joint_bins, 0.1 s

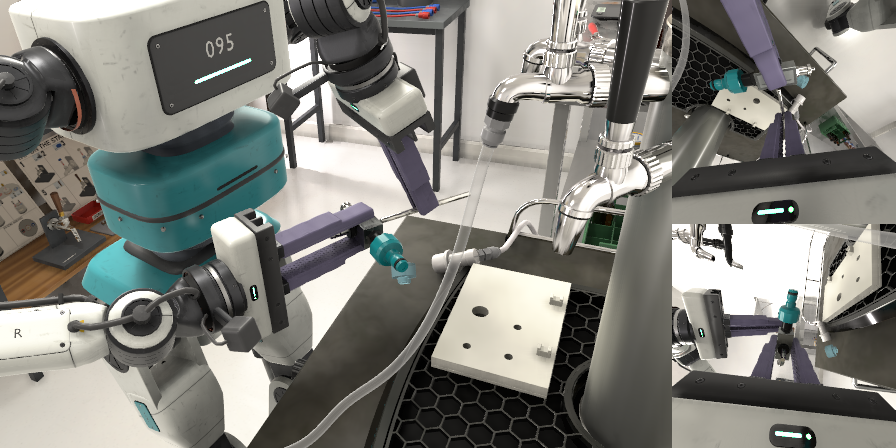R joints 44 71 -71 127 7 21 -35, 393 -52 1054, 30 95 0, 1 0 -100, 26. L joints 131 -4 -117 89 120 -85 137, 432 20 1066, 19 33 -93, -87 49 0, 5. Torso joints 378. Base. Camera 729 -500 1417, -54 65 -54, 80 60 -7

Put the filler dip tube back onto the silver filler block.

128 128 128 128 128 128 128 0 128 127 129 127 128 128 129 0 128 128 128 128
